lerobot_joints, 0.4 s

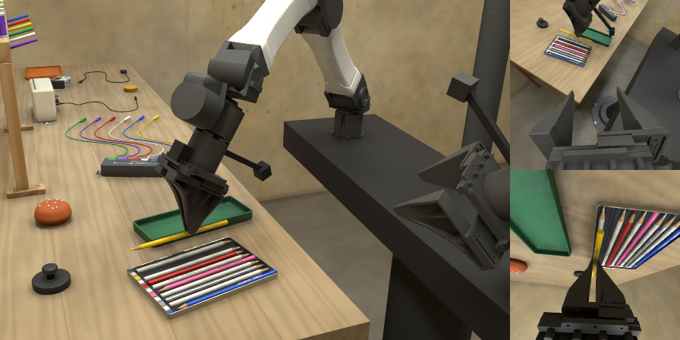R joints 40 43 77 29 101 18, 482 23 52, 51 17 -84, -31 95 0, 7. L joints -44 -18 141 79 41 81, 252 266 192, 36 -71 -60, -76 -60 25, 75. Camera 644 838 489, -28 -88 -38, -95 30 2
{"right_j1.pos": 39.6, "right_j2.pos": 42.9, "right_j3.pos": 77.0, "right_j4.pos": 29.3, "right_j5.pos": 101.4, "right_j6.pos": 18.4, "right_grip.pos": 9, "left_j1.pos": -44.1, "left_j2.pos": -18.3, "left_j3.pos": 140.5, "left_j4.pos": 79.2, "left_j5.pos": 40.5, "left_j6.pos": 80.7, "left_grip.pos": 100}

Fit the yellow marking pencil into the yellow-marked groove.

{"right_j1.pos": 41.3, "right_j2.pos": 46.8, "right_j3.pos": 75.9, "right_j4.pos": 27.3, "right_j5.pos": 102.1, "right_j6.pos": 19.4, "right_grip.pos": 7, "left_j1.pos": -44.1, "left_j2.pos": -18.3, "left_j3.pos": 140.5, "left_j4.pos": 79.2, "left_j5.pos": 40.5, "left_j6.pos": 80.7, "left_grip.pos": 100}
